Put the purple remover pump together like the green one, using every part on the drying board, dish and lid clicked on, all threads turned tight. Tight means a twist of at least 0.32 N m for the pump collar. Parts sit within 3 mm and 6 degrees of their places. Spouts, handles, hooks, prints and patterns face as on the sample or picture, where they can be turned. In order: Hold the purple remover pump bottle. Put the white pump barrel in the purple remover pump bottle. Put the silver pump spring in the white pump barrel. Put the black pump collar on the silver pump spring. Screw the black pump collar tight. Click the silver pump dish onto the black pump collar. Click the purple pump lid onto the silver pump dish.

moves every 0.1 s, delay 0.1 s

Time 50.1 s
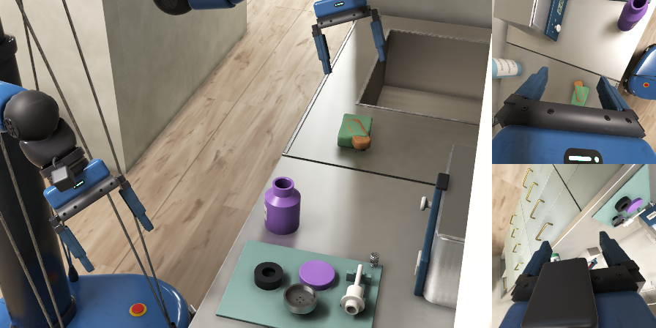C535 R452666433550581469579472555094e357618497 L550639527524588458407534517094e463617569

hold
B502500503
B508498511
B517497521
B524496530
B529495536
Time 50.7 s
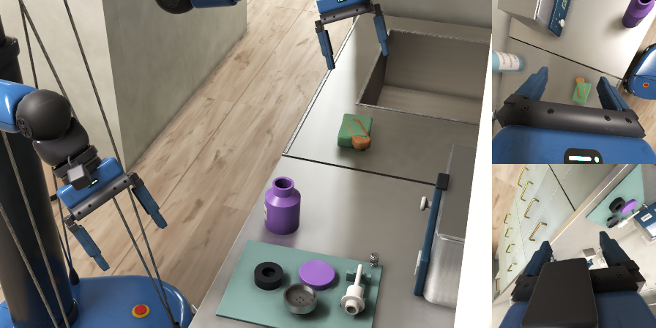C535 R459665433552580471576472558094e361618494 L553638532527587459407534513094e465617569

B532495539
B533495540
B530495538
B525496533
B519497525
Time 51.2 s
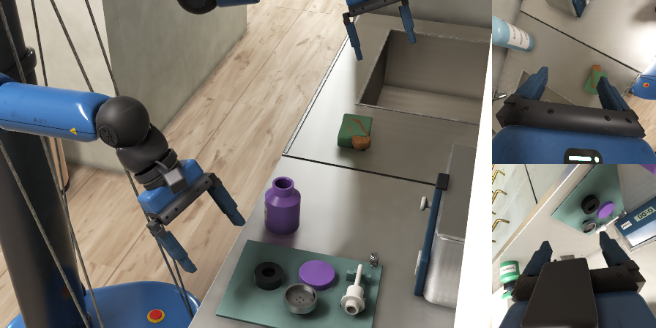C535 R490666435555581479567472569094e382618481 L568639547532588464406533499094e474617570

B512498516
hold
hold
hold
hold
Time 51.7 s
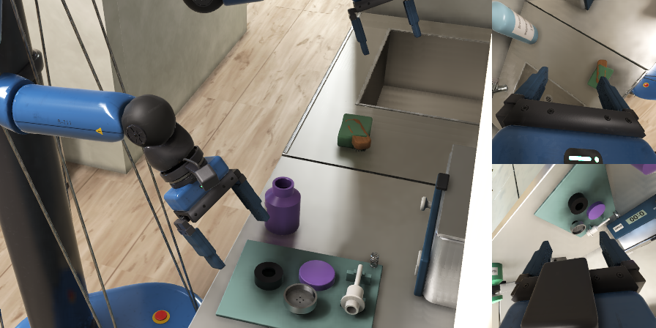C535 R497666437556581481564472571094e390618477 L571639551533588465406534495094e477617572

hold
hold
hold
hold
hold
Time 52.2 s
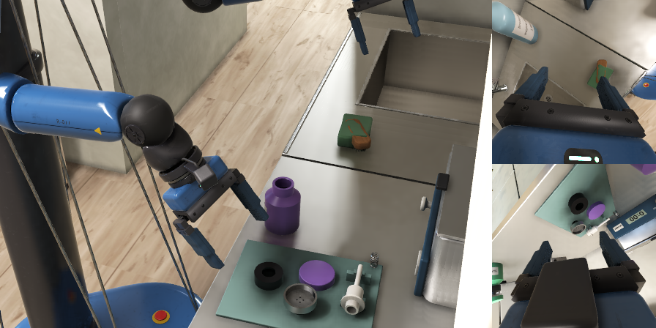C535 R497666437556581481564472571094e390618477 L571639551533588465406534495094e477617571

hold
R499499500513519495460 L495502496498500500490
R500500500526537491460 L492506491496501501500
R500500500530543490460 L485512483493502503500
R500500500530544490500 L478517476490503504500
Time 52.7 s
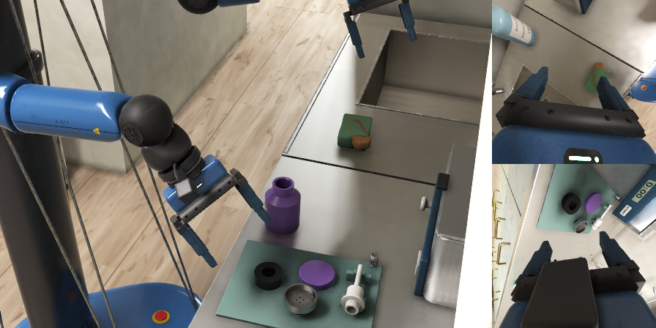C535 R497666437556581482581452535094e390618478 L568641549532586461406532495094e475617571

R500500500530544490460 L472520471488503504500
R500500500530544490460 L469521468487503505500
R499499500530544490472 L469522467486504505500
R500499500530544489500 L469523467486504505500
R500500500530544489500 L469522467486504505500
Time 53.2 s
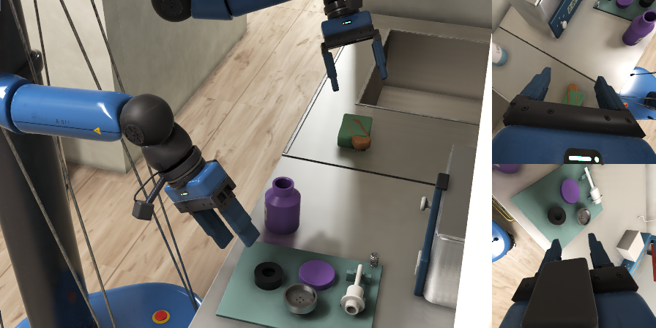C535 R497665437556581481557446438048e390618477 L552653531521577440403523494084e463621570

R500500500530544490500 L469522467486504505500
R500500500530544490500 L469522467486504505500
R500500500530544489500 L469521468486503505500
R500500500530544489500 L469521468486503505500
R500500500528541491500 L469521469486504505500
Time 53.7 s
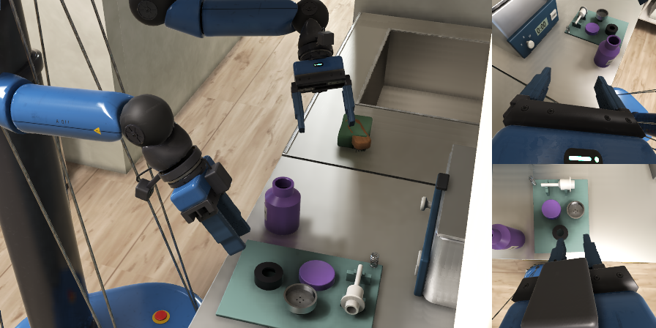C535 R497666436556581481477493403036e390618477 L535665513510559420401512496084e451623570

R503501498520528496500 L469521469485504505500
R507502496511514500500 L469521469486503505500
R512504493509510504500 L472520472488503505500
R516505491510512506500 L476517476489503504500
R517505490511513507500 L484511483492502503500
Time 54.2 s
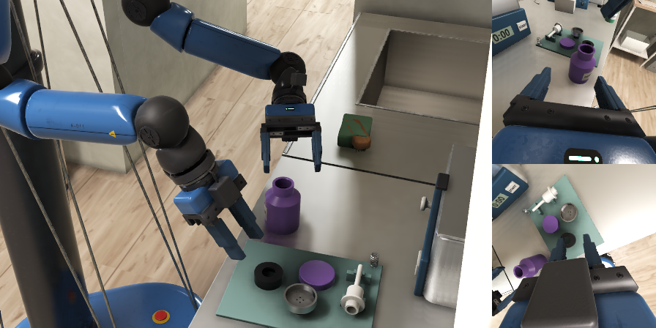C535 R501667434549585483439521424036e396620475 L519677496500537407400502501084e448623570

R517505491512513507500 L491506490495501502500
R516505491512513506500 L495503495
R516504491512513506500 L498501498499501500500
R516504491512513507500
R516504491511513507500
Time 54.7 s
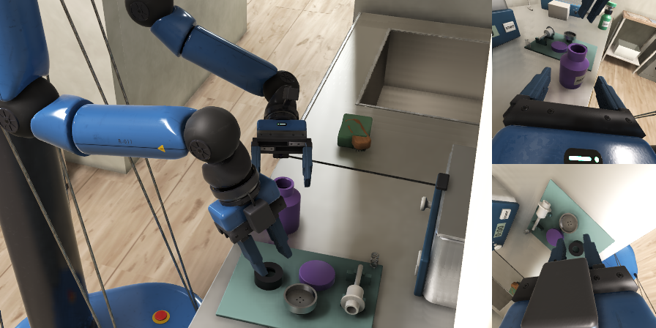C535 R510670429535593493419526448036e416623467 L515679492497531405400500503084e449623569

R516505491511513507500
R517505491512513506500
R517504491512513506500
R516503492511513507500
R517503492511513507500
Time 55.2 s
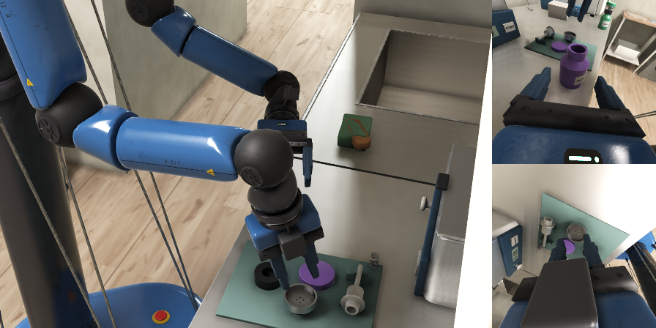C535 R520673424522597508406523476036e434622458 L515679492497531405400500503084e450623569

R517503492512513506500
R517503492512513506500
R517504491511513506500
R518503491511513506500
R518503492511514506500
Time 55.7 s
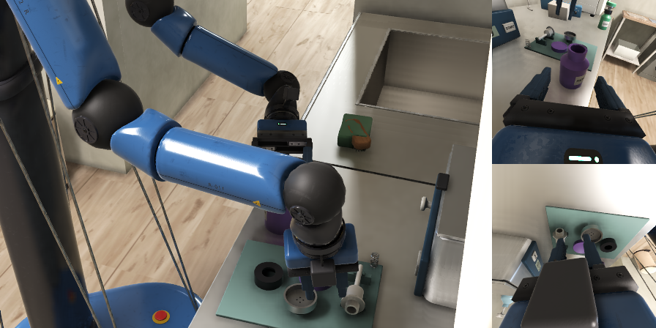C535 R529675420514596525401513505036e451615447 L515679492497531405400500503084e450623569

R518506493511513506500
R517509495511512506500
R511510499507508504500
R505511503503504502500
R501508503
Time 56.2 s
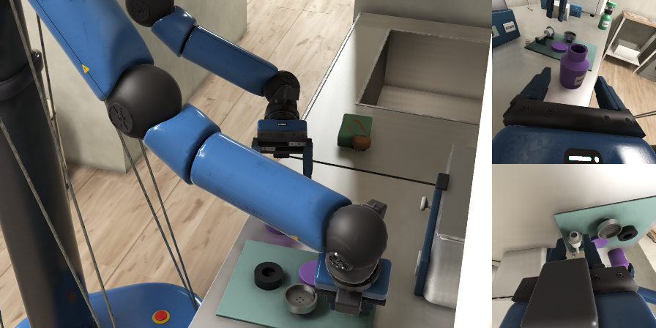C535 R538680417510591539403500526036e466603436 L515679492497531405400500503084e450623569

R500502502
hold
hold
hold
R501505501 L500501496
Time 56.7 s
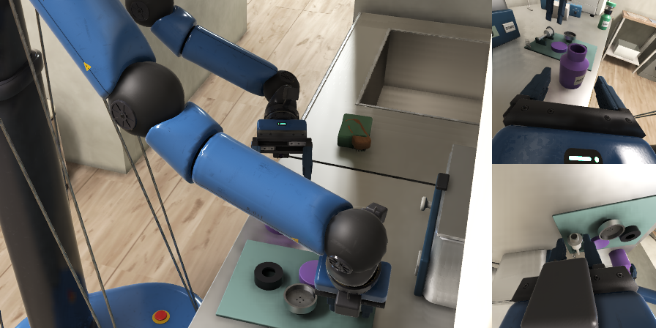C535 R538681418511591539404500527036e467602435 L515679492497531405400500503084e450623569

R501510503 L500503491
R502514505 L500505485
R502516505 L500506481
R502514505 L500507479
R502510504 L500506479
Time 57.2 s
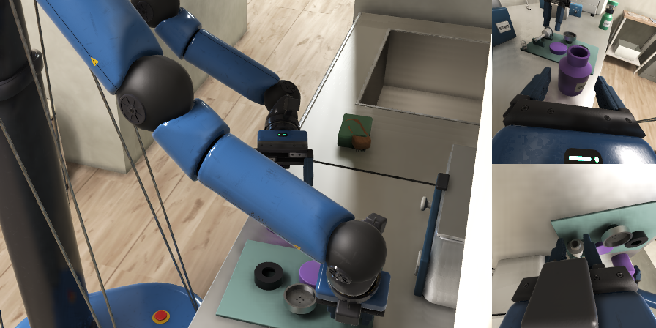C535 R539688420510591539404500527036e470600434 L515682484497531405400500503084e453623567

R501504502 L499505484
L499503490
L499501496
hold
hold
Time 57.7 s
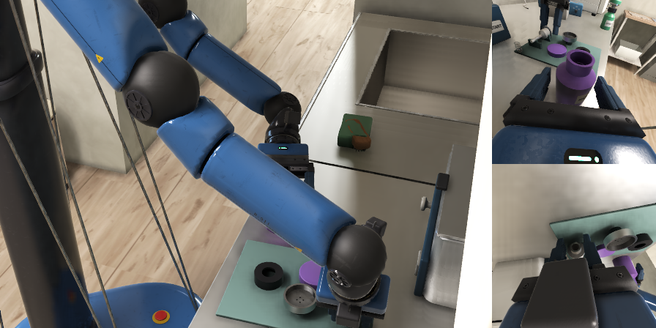C535 R539690421511591539404500527036e472598434 L515684478497531405400500503084e457622564

R500500500500500500495 L500500500501500500495
hold
R500500500500500500495 L500500500500500500495
hold
L500499500500499500495
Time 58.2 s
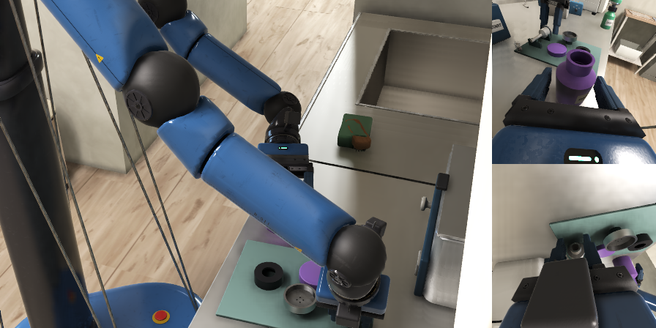C535 R539690421511591539404500527032e472598434 L515684478497531405400500503079e457622564

R500499500500500499495 L499499500500500500495
hold
R499500500500500500495 L500500500500500500495
hold
R500500500500500500495 L500500500500500500495
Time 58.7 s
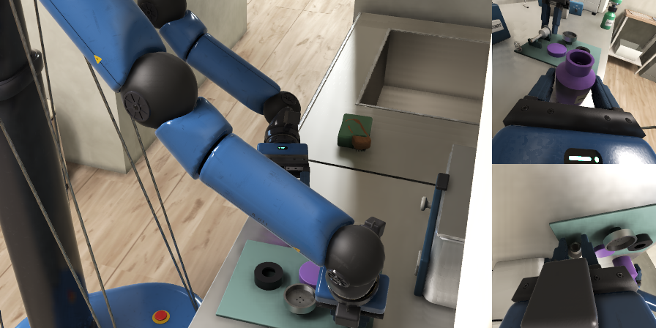C535 R539690421511591539404500527026e472598434 L515684478497531405400500503069e457622564

R500500500500500500495
L500499500500500500495
R500500500500500500495
L500500500500500500495
R500499500500500500495 L500500500500500500504
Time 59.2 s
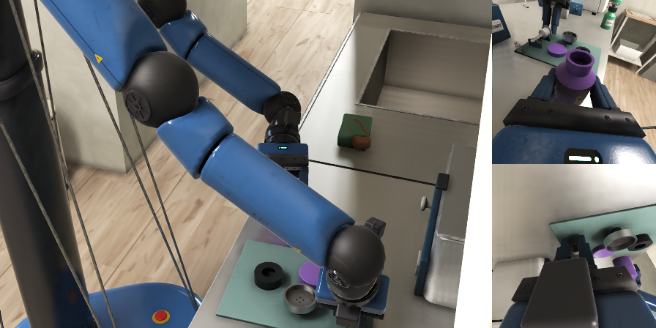C535 R539690421511591539404500527020e472598434 L515684478497531405400500503063e457622564

R500499500500500500504
hold
hold
R499494501 L499500500
R499488503498498499500 L500501500
R497485507494495497500
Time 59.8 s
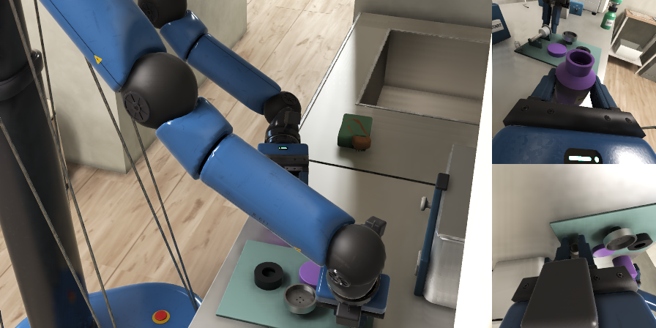C535 R539689421511591539404500527020e471599435 L515684478497531405400500503063e457622564

R495484511492492494500
R494484514490491493500
R494485515488490493500
R494486515488489492500
R494486515488488492500
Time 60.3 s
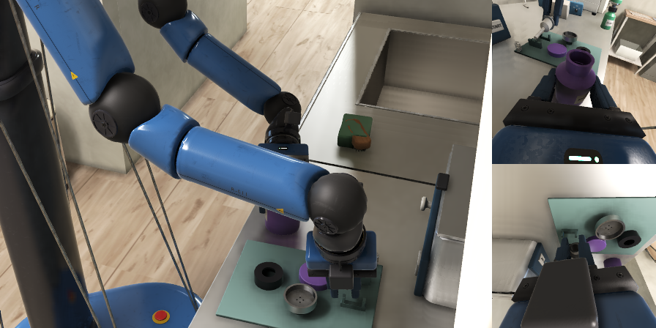C535 R536680427516595525402514511020e456613447 L515684478497531405400500503063e457622564

R494486515488489492500
R494486515489489492500
R494486515488489492500
R495485515488489492500
R495485515488489493500
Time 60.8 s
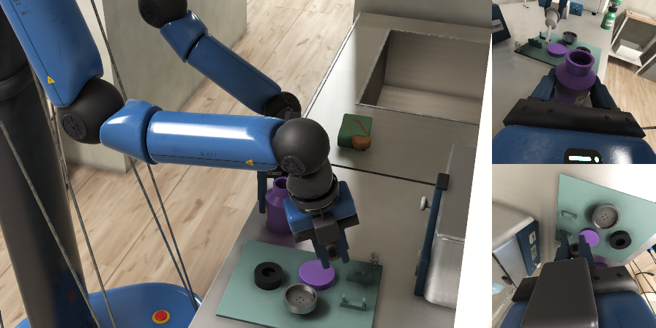C535 R533672435528596508406529485020e441620458 L515684478497531405400500503063e457622564

R495485515488489493500
R495485515488489492500
R494485515488489492500
R494485515489489492500
R495485516489489492500
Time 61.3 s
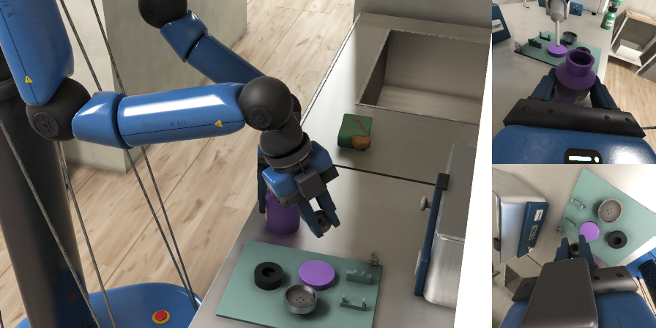C535 R529663444542590493417536458020e428623464 L515684478497531405400500503063e457622564

R495485516488489492500
R495484516488489492500
R495484516488489492500
R495484516488489492500
R495484516488489492500
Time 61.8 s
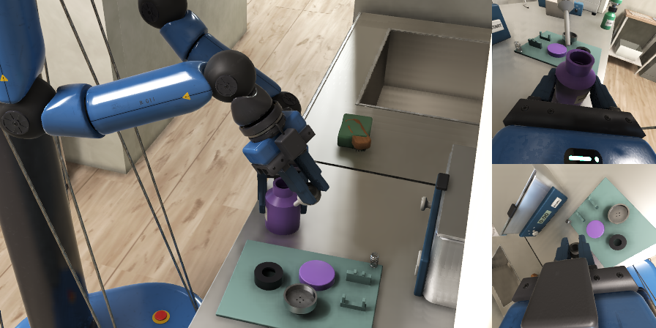C535 R526654453558580484434535434020e414623466 L515684478497531405400500503063e457622564

R495484517488489492500
R495484517488489492500
R495484517489489492500
R495486517489489492500
R494489518488489492500
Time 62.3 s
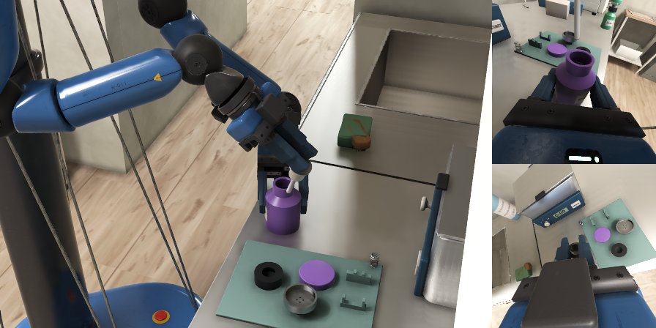C535 R523645462573565481455526414020e402622465 L515684478497531405400500503063e457622564

R493493520488489492500
R493497521488489492500
R493500521488489492500
R493502521488489492500
R494503518491491494500
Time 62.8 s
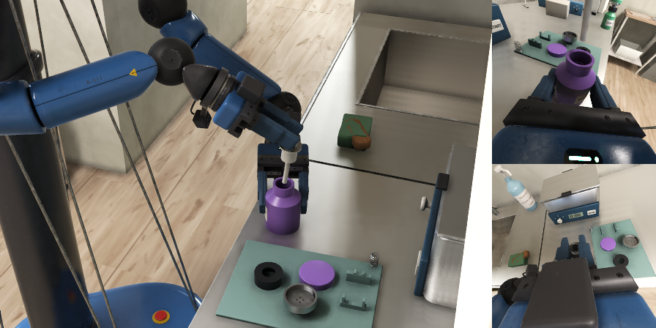C535 R519642473586549485477510403020e393620458 L515684478497531405400500503063e457622564

R496504512494494496500
R498503507497497497500
R499502503499499499500
hold
hold
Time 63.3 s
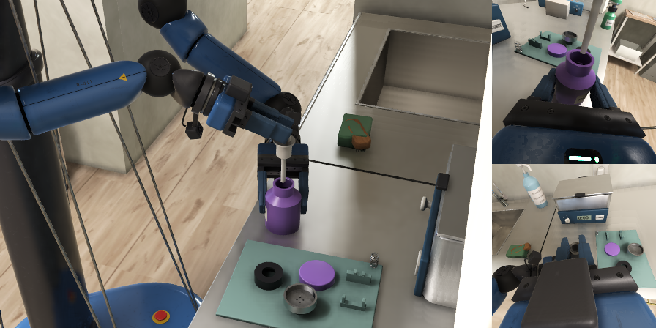C535 R517643479591541489488500401020e390618454 L515684478497531405400500503063e457622564

R501505500500500500500
R501511500
R501518500
R500523500
R500525500
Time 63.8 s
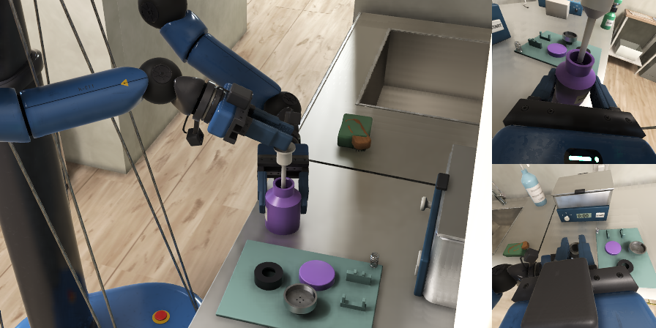C535 R517648479591541489488500401020e391619455 L515684478497531405400500503063e457622564

R501524500
R501521500
R500517500
R500515500
R499518499
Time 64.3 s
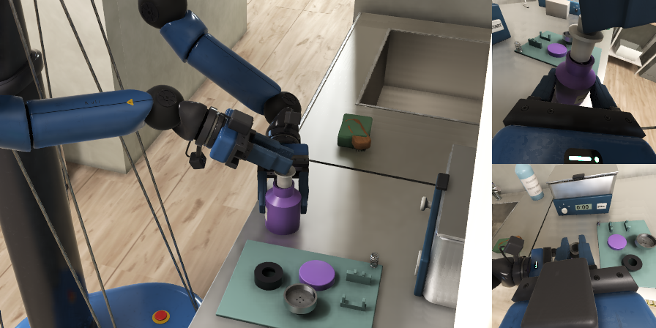C535 R518659479591540489488500401020e392619455 L515684478497531405400500503063e457622564

R501513499 L500502501500500500500
R500510500
R500505500
hold
R501501499
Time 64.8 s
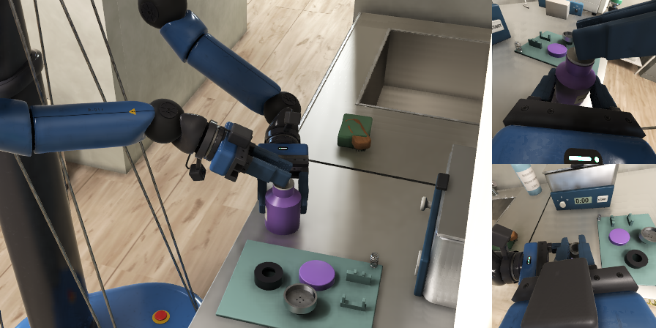C535 R517666479591541489488500401020e394620456 L515684478497531405400500503063e457622564

hold
R500501499500500500512
hold
hold
hold
hold
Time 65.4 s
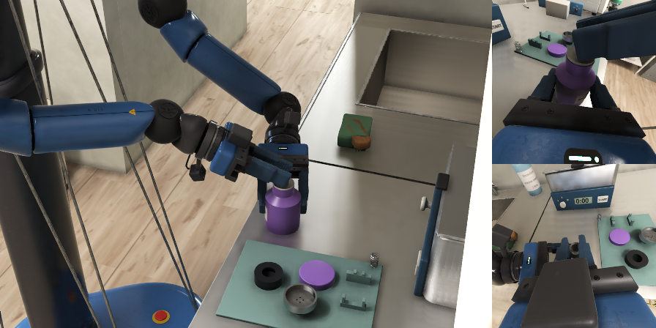C535 R517666479591540489488501401020e393620456 L515684478497531405400500503063e457622564

hold
hold
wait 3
R502499500
hold
hold
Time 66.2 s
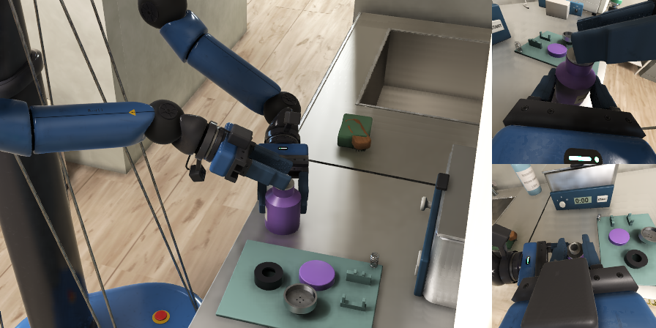C535 R517666479591541489488500401032e394620456 L515684478497531405400500503063e457622564

hold
R501495499500500501500
R504490497500500502495
R511488491500500506500
R518487485501500511500
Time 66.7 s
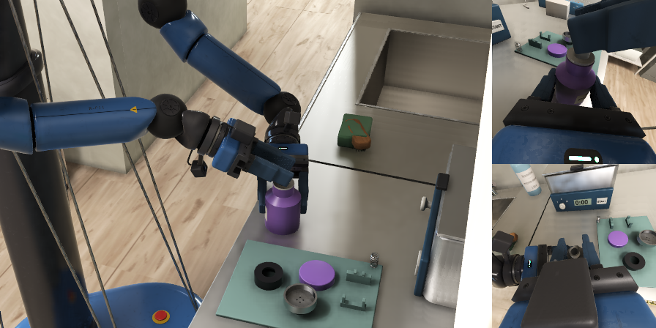C535 R519663478590543489488500401032e393620457 L515684478497531405400500503063e457622564

R523495481502500514500
R527509479502499516500
R528520477502499518500
R528525475502499518500
R528527475502500518500
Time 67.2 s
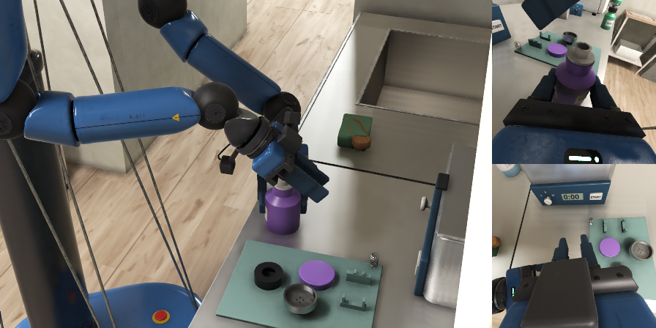C535 R533667466574567492489500401027e407623465 L515684478497531405400500503063e457622564

R528527475502500518500
R527525477502500517500
R524523479501500515500
R518517484501500511500
R511510490501500507500
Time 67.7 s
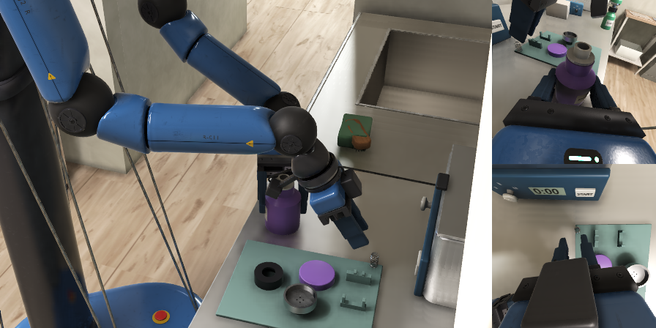C535 R548681454550587494489500401027e437621465 L515684478497531405400500503063e457622564

R505505494500500504500
hold
hold
R502502501500500500500
R505506501
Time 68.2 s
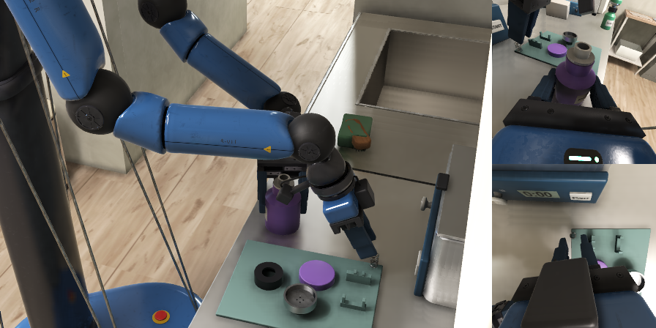C535 R549683452545589495489500401027e444619463 L515684478497531405400500503063e457622564

R507510501
R507512500500500501500
R505510500
R504507500
hold
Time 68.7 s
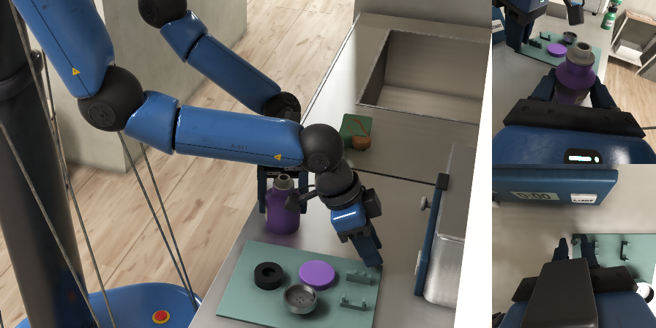C535 R553688452544589495489500401027e449618463 L515684478497531405400500503063e457622564

hold
R500500500500500500495
hold
hold
hold
R500500500500500500495
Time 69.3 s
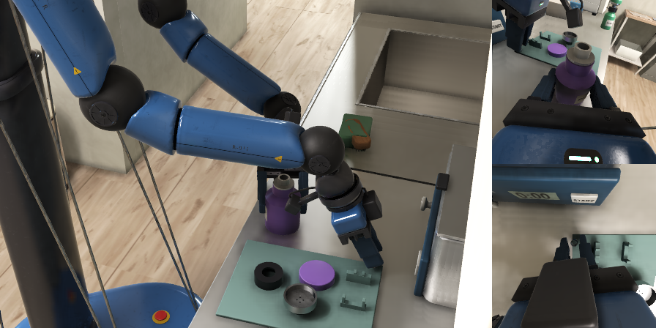C535 R553689452544589495489500401022e450618463 L515684478497531405400500503063e457622564

hold
R501500500500500500495
hold
R500500500500500500496
hold
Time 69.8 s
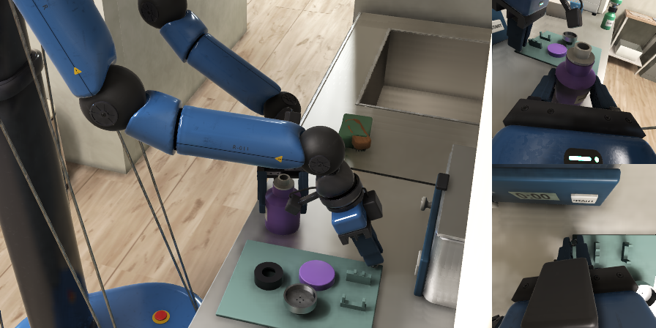C535 R553689452545589495489500401012e450618463 L515684478497531405400500503063e457622564

R500500500500500500497
R501500500500500500497
R500500500500500500497
R500500500500500500497
R500500500500500500505
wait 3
R499494501
R496488503
R487484510500499500500
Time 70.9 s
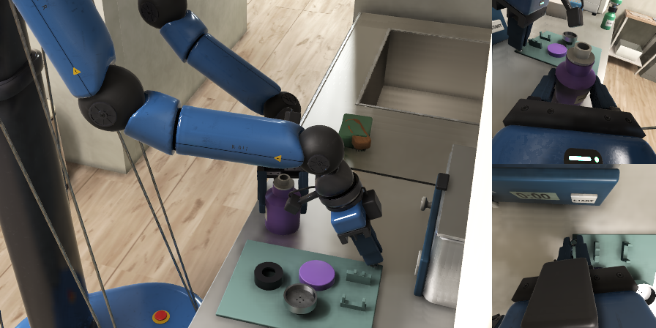C535 R553687452545589495489500401012e449618463 L515684478497531405400500503063e457622564

R478480517500498500500
R470478522500497500500
R467477526500497500500
R466476526500497500500
R466476526501497501500
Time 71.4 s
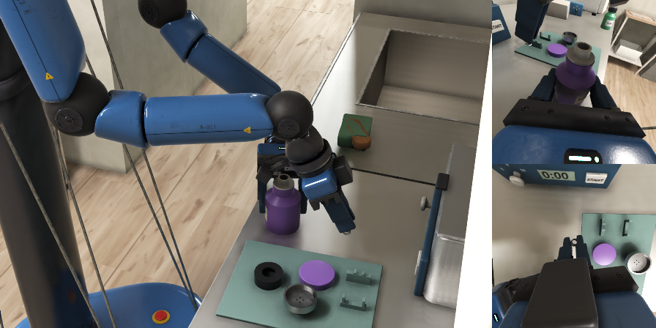C535 R539676462545589496493499400012e433622466 L515684478497531405400500503063e457622564

R466477527501497501500
R466477527500497500500
R468478524500497500500
R473482521
R483492514
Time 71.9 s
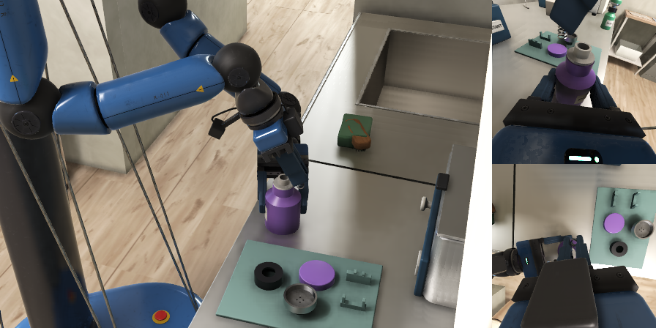C535 R520663476545589499499500400012e416623466 L515684478497531405400500503063e457622564

R492502507500499501500
R497504503
R499502501
hold
hold
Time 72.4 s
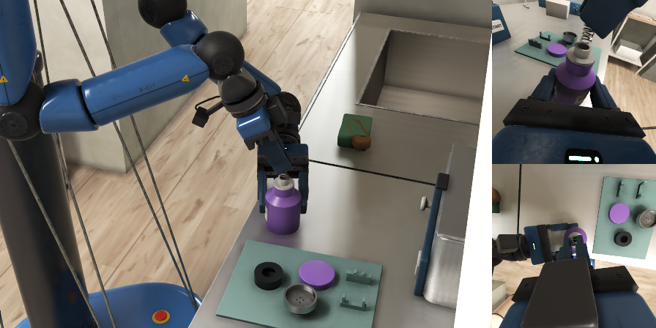C535 R515662480544590500500500400012e412623465 L515684478497531405400500503063e457622564

hold
R501501500
R502502500500500499500
R501504500
R500505500
R500503500
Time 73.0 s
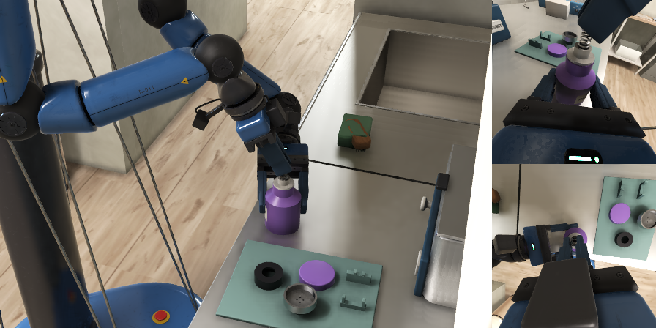C535 R515663480545589500500500400012e411623465 L515684478497531405400500503063e457622564

R501501500
hold
hold
R500502500
R500504500
R500505500
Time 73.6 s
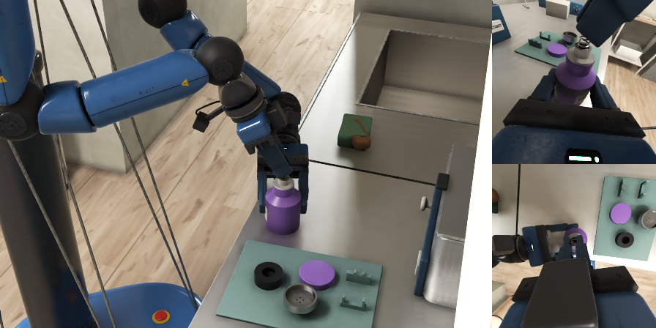C535 R515664480545589500500500400012e411623465 L515684478497531405400500503063e457622564

R500504500
hold
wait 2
R501500500500500500515
hold
hold
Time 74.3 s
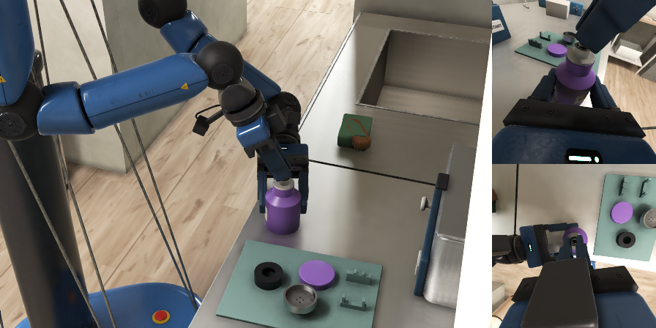C535 R515665480545589500500500400012e411623465 L515684478497531405400500503063e457622564

R500500500
hold
hold
hold
hold
